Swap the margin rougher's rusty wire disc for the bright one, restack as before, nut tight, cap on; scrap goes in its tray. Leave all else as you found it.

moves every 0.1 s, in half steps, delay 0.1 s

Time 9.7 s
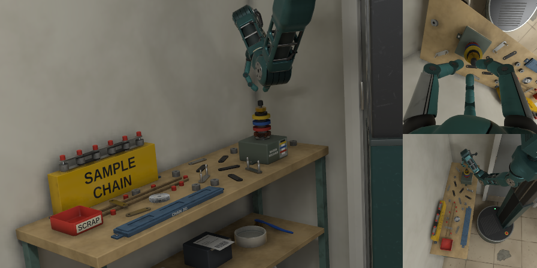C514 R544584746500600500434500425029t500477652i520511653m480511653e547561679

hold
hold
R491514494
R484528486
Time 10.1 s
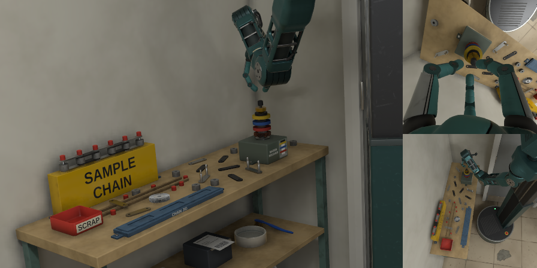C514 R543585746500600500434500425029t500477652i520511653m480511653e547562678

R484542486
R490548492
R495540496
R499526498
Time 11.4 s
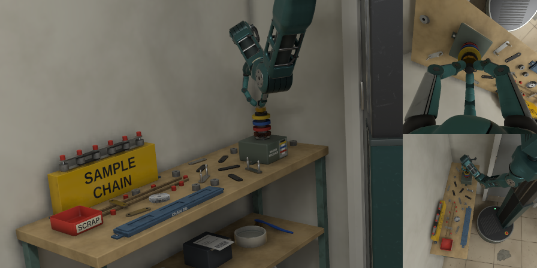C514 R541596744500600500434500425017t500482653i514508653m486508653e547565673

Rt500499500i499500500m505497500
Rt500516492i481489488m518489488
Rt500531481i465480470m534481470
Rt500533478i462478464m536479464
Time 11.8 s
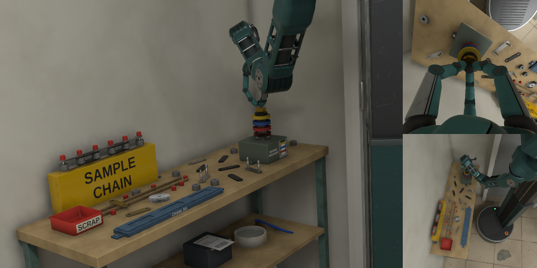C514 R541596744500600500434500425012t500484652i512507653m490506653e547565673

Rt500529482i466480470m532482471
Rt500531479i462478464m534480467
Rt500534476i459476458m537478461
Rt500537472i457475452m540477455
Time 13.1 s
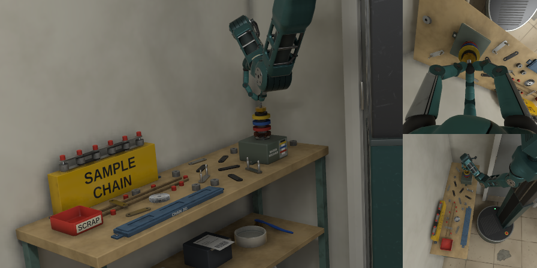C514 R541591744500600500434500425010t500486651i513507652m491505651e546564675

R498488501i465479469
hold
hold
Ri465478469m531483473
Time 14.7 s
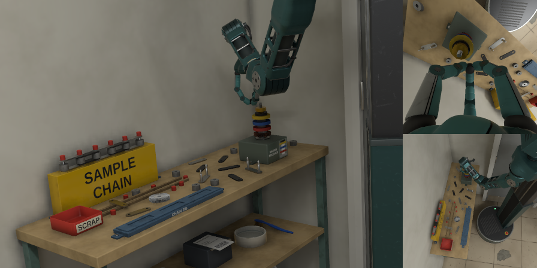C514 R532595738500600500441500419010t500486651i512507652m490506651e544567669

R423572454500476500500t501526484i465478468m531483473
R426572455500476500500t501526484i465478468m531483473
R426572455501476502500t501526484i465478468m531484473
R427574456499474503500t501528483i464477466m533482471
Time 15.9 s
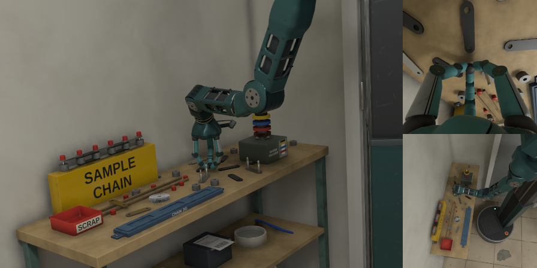C514 R496641716500600500482500402009t500486651i512507652m491505651e537574651

R500506500t500509496i487492493m511494494
R500502500t500499500i500500501m501500500
Ri501500500m499500500
Rt500499499i501501500
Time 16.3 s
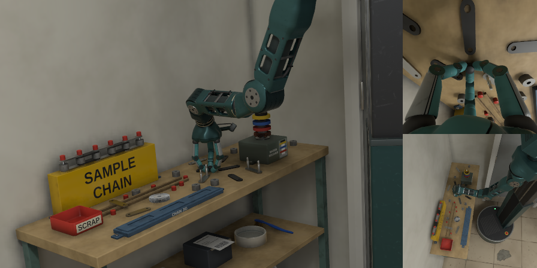C514 R495641717500600501482501402013t500483652i513508653m489506652e537574651

Rt500499499i502501500m499500499
Ri502501500
Ri502501500
Ri503502501m500500499
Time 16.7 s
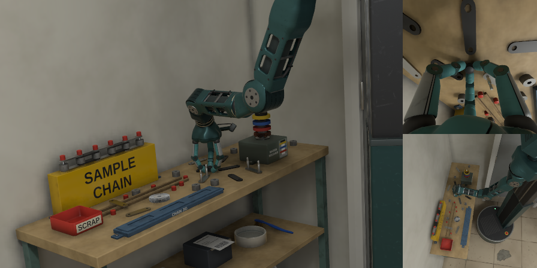C514 R495642717500600500482500402016t500482651i514508652m488507652e537574651

hold
hold
hold
Ri503502501
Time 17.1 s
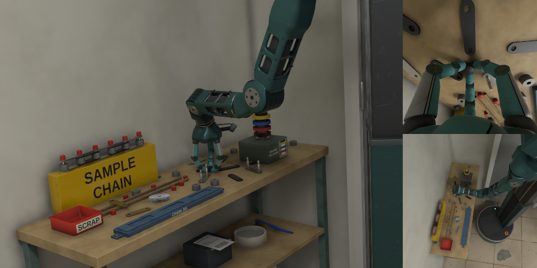C514 R495642716500600500482500402016t500482651i514508652m487507651e537574651

R500498500t500501499
R500490500
R500478500t500493501i509505501m492505501
R500466500500502500500t500486502i511506500m487508501
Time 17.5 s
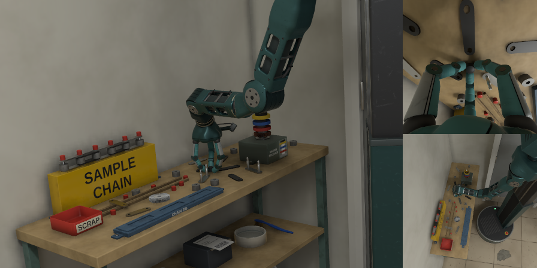C514 R496641716500600500482500402017t500482650i517510652m487507651e537574651

R505450504500510500500t500489502m488507501
R513426509500524500500i504502500
R525412517500536500500
R540412526498542501500
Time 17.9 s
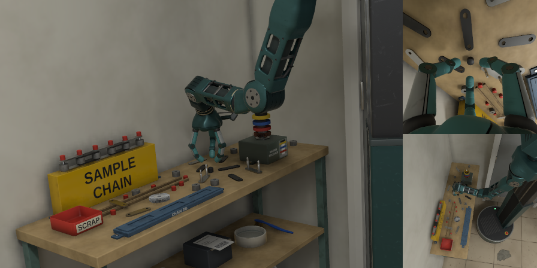C514 R498627718500600501470500405043t500470653i526515653m474515652e537573652

R554416532497544499500
R560422538499544498500
R564428540499544498500
R567432542499544498500
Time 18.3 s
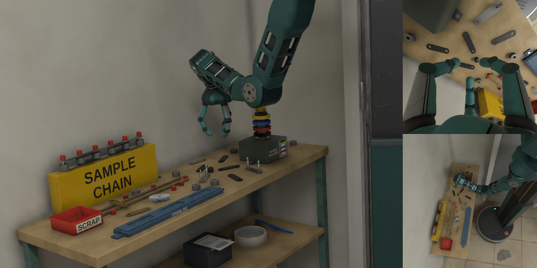C514 R508611724499600500444500417044t500470653i526515653m474515652e536571658

R570434543499544498500
R572438542500544500500
R573444544502538499500
R571452545499530498500
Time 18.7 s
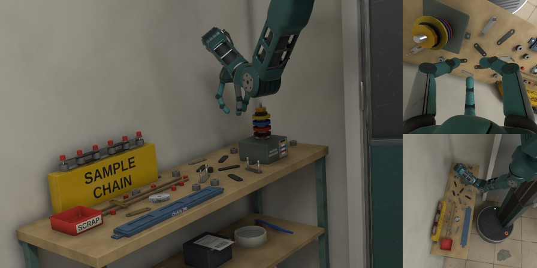C514 R523597733499600500420499440044t500470653i526515653m474515652e538566669

R566468541499524498500
R558486535499524498500
R542510525500526500500
R528532518502528499500
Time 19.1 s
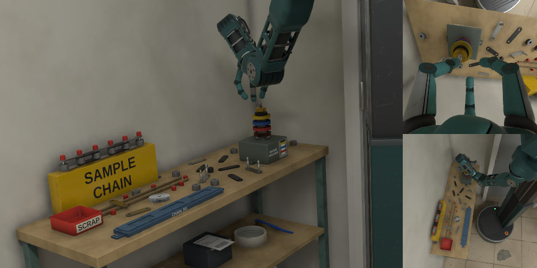C514 R538590742500600499408499461044t500470653i526515653m474515652e543560679

R515544509502524499500
R504542502502516499500
R499532498500508500500
R499522498500504500500
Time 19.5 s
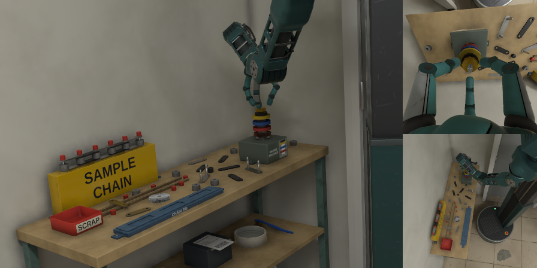C514 R541598744500600500403500474044t500470653i526515653m474515652e544560680

R500512500t500506500i495497500m504498500
hold
Rt500506500i495497500m504498500
Rt500506500i495497500m504498500
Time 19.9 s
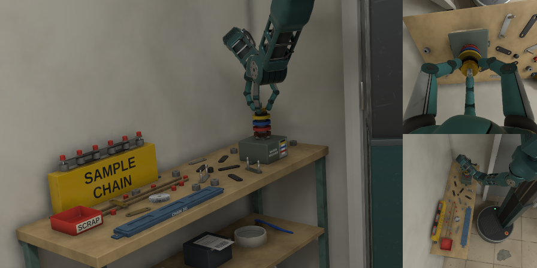C514 R541601744500600500403500476036t500474653i523513653m476514652e544560679

Rt500501500i495497500m504498501
Ri499500499m504498500
Rt500519491i479488488m520488489
Rt500535479i461478469m538478470
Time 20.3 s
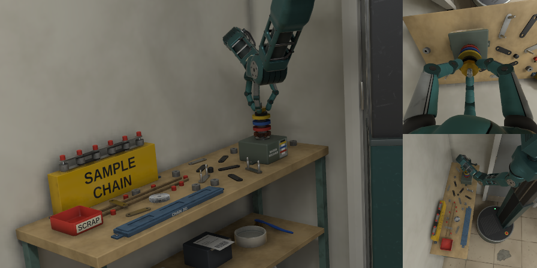C514 R541601744500600500403500476031t500476653i520512653m479512653e544560679

Rt500538475i458476463m541476464
Rt500536476m540477465
Rm539477466
Rt500539473i455474457m542476460
Rt500542469i452472450m545474453
hold
Rm545474454
R498498497500492500500
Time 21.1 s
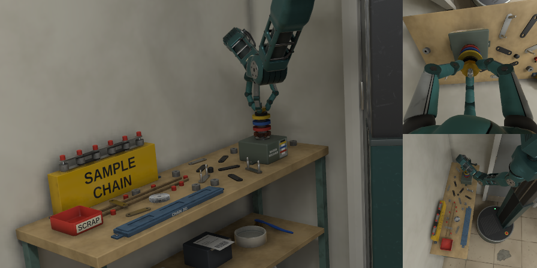C514 R541601744500600500403500476026t500479651i519511652m482511651e544560679

R499498498500480500500
R499498498500456500500
R499498498500428500500
R499498498501412502500
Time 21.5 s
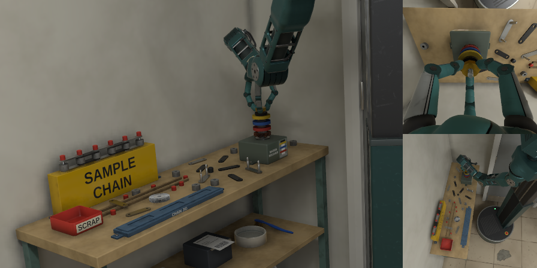C514 R541601744500600499408500460026t500479651i519511652m482511651e545562677

R499498498501406502500
R499498498503404501500
R499498498503404501500
R499498498503418501500
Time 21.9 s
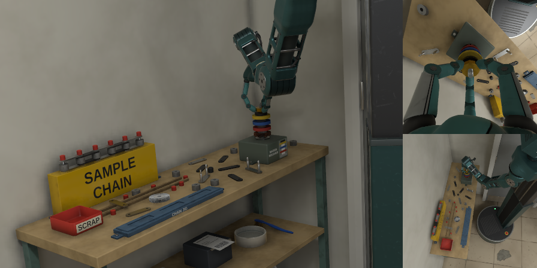C514 R541601744500600499454499411026t500479651i520511652m482510651e549568670

R502498499503444501500
R502498499501470502500t500523488i470482481m528485482
R500498500500488500500t500499500i499500500m501500500
R500498500i501500500m499500500
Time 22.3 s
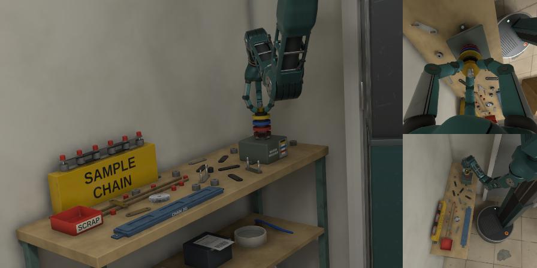C514 R541601744500600500497500400027t500479651i520511652m482511651e553570667

Rt500499500i501500500
Rt500499499i501500499m500500499
Rt500498499i501501499m499501499
Rt500491500i507504500m492504500
Rt500486501i513508500m486508501
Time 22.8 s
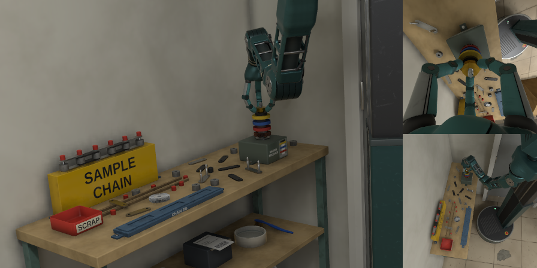C514 R541601744500600500498500400033t500475651i523513652m479512651e553570667

Rt500484501i514508500m485509501
hold
Rm495503500
Ri501501500
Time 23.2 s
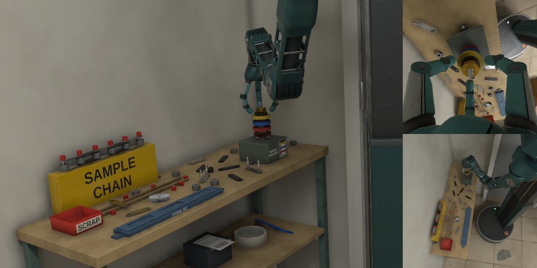C514 R541601744500600500498500400066t500459652i536521652m464521652e553570667

hold
R500500500500504500500
R501500502500508500500
R502500503500512500500
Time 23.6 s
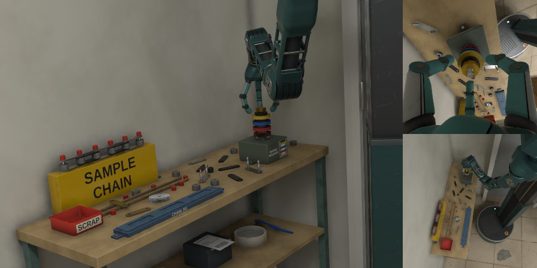C514 R541601744500600500496500400070t500457652i538522652m463522652e553570667

R504500507500516500500
R507500507500518500500
R510500512500518500500
R514500515500516500500
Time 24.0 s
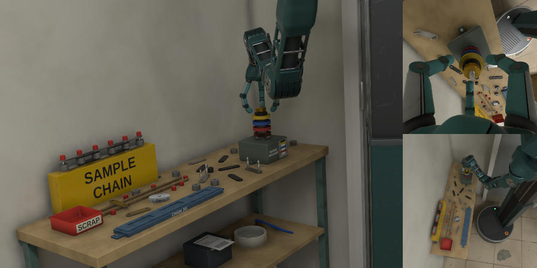C514 R543601746500600500482500402070t500457652i538522652m463522652e552569669

R516500518500512500500
R517500520
R522500505
R530500476
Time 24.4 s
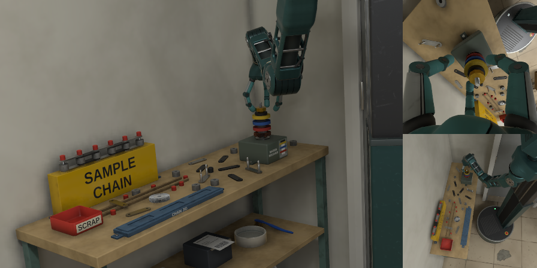C514 R546601750500600500477500403070t500457652i538522652m462522652e553567672

R542500461
R558500461m506496499
R558500480m513493499
R545500507m517490499
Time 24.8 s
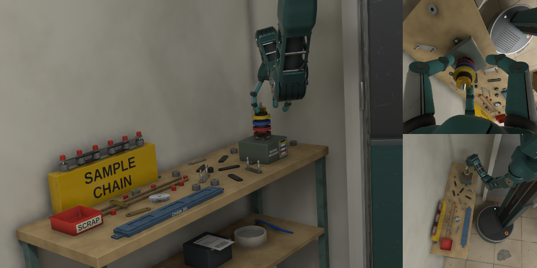C514 R555601742500600500477500403077t500457652i538522652m453527653e558571666

R516500533m516491499
R484500546
R457500544m499500500
R442502532m493504501
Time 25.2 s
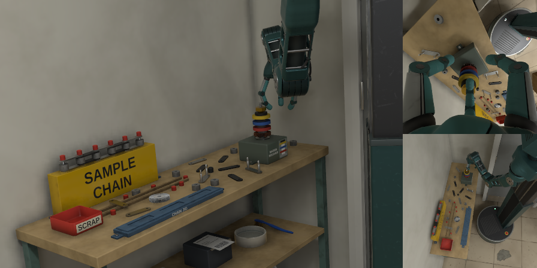C514 R555601750500600500477500403061t500457652i538522652m473515650e557567672

R444502512m488507502
R459504488m486508503
R485502469m487507502
R517500456m492505501
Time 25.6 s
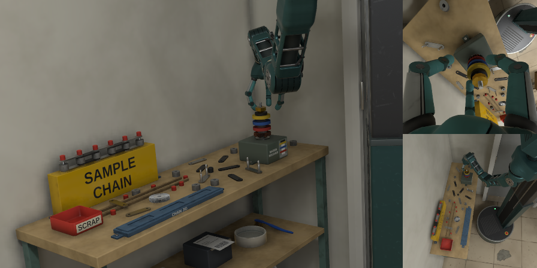C514 R547601751500600500477500403070t500457652i538522652m462522653e554566674

R541498457m499500500
R556500465m506497499
R554500485m512493499
R540498510m515491499
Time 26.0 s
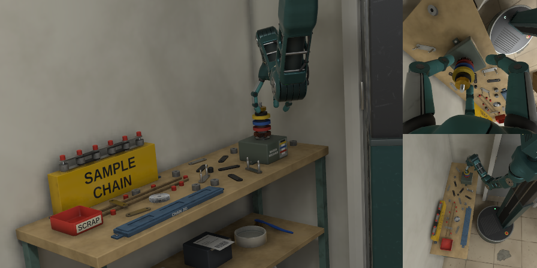C514 R554601742500600500477500403078t500457652i538522652m451528653e557571667

R513498532m514492499
R484500546m510494499
R459500547
R444502538m498501501
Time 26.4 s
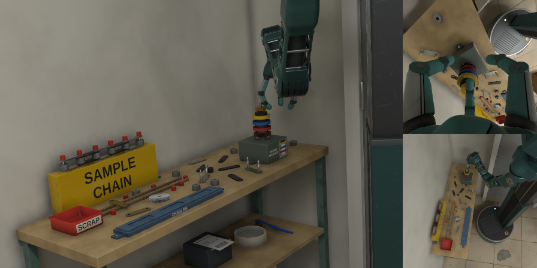C514 R556600748500600500478500403062t500457652i538522652m473516651e558569670

R442504518m491505502
R457504492m488507503
R483502470m486508503
R517500456m488507502
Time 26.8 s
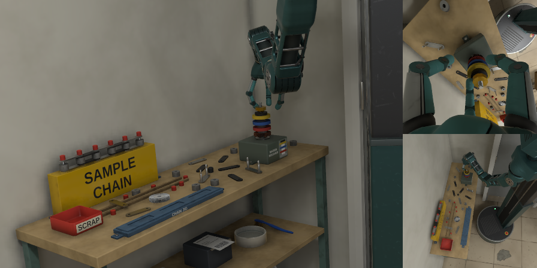C514 R547601751500600500477500403065t500457652i538522652m469518652e554566674

R543500452m492505501
R558502461
R556500483m508496499
R541500509m512493499
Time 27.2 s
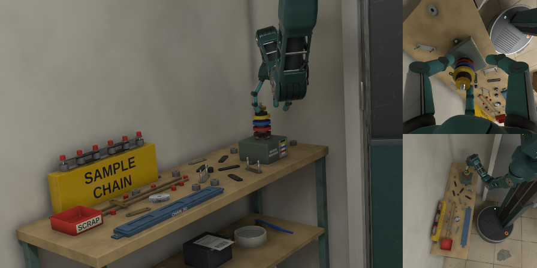C514 R554601742500600500477500403079t500457652i538522652m450529653e557571667

R515500531m513492499
R484500546m512493499
R457500548
R440502540
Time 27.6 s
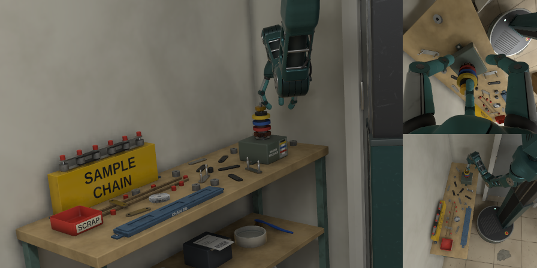C514 R556600749500600500478500403061t500457652i538522652m473515650e557568672

R439504520m492505502
R455506493m488507503
R483502470m487508503
R517498456m490506501
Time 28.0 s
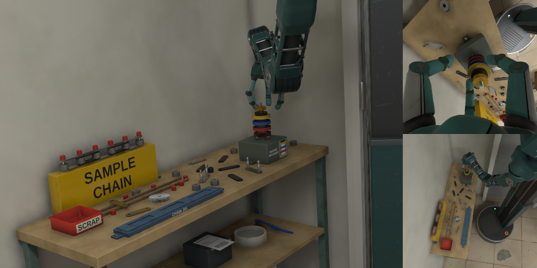C514 R547601751500600500477500403067t500457652i538522652m466519652e554566674

R542498454m494504500
R559500462
R556500483m508496500
R540500510m512493500
